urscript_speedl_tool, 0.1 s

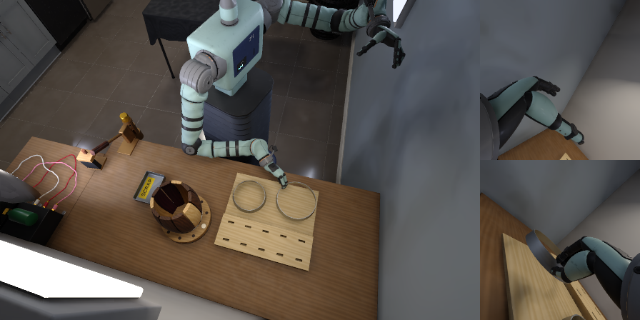R 135 1041 434, 32 81 -49, 45 -58 -68, 0, tips 12 34 103, 17 47 105, 3 46 105. L 363 512 597, -59 22 -78, -77 15 62, 81, tips 13 10 103, 18 -89 104, 3 -89 105. Base. Camera 1115, -5 88 48, 100 5 0

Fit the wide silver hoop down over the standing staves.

speedl(in_tool([-0.017, 0.058, -0.075, 0.00, 0.00, 0.00]), a=5) # right
rq_move(253) # right
set_thumb([0.000, 0.000, 0.000]) # right
set_index([0.000, 0.000, 0.000]) # right
set_middle([0.000, 0.000, 0.000]) # right
speedl(in_tool([0.000, 0.000, 0.000, 0.00, 0.00, 0.00]), a=5) # left
rq_move(0) # left
set_thumb([0.000, 0.000, 0.000]) # left
set_index([0.000, 0.000, 0.000]) # left
set_middle([0.000, 0.000, 0.000]) # left
set_base([0.000, 0.000, 0.00])
